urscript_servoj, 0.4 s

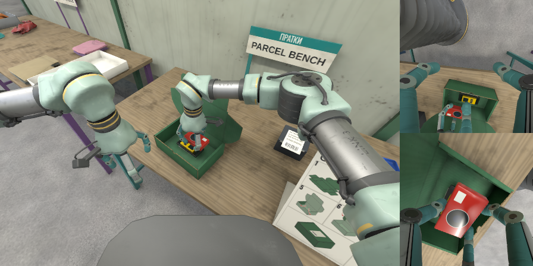R joints 88 5 -103 74 -116 91 83, 540 23 129, 1 0 -100, -76 65 -1, 58, tips 0 -45 148, 26 21 147, -26 21 147. L joints 85 49 -79 130 -121 114 133, 369 188 238, -5 -9 -99, 0 100 -9, 100, tips 0 58 147, 50 -29 147, -50 -28 147. Torso joints 427. Base. Head 0 48. Camera 106 2 660, 67 0 -75, 0 -100 0
servoj([1.5343, 0.0867, -1.8002, 1.2853, -2.0283, 1.5927, 1.4419]) # right
rq_move(151) # right
set_thumb([0.000, -0.045, 0.148]) # right
set_index([0.026, 0.021, 0.147]) # right
set_middle([-0.026, 0.021, 0.147]) # right
servoj([1.4918, 0.8631, -1.3765, 2.2743, -2.1199, 1.9843, 2.3289]) # left
rq_move(75) # left
set_thumb([0.000, 0.058, 0.147]) # left
set_index([0.050, -0.029, 0.147]) # left
set_middle([-0.050, -0.028, 0.147]) # left
set_torso([0.427])
set_base([0.000, 0.000, 0.0000])
set_head([-0.0003, 0.8380])

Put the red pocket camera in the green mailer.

servoj([1.4135, -0.1252, -1.8205, 0.7987, -1.9834, 1.5445, 1.2057]) # right
rq_move(181) # right
set_thumb([0.000, -0.020, 0.142]) # right
set_index([0.018, 0.003, 0.143]) # right
set_middle([-0.018, 0.003, 0.143]) # right
servoj([1.4921, 0.8606, -1.3756, 2.2756, -2.1198, 1.9850, 2.3323]) # left
rq_move(76) # left
set_thumb([0.000, 0.059, 0.147]) # left
set_middle([-0.050, -0.029, 0.147]) # left
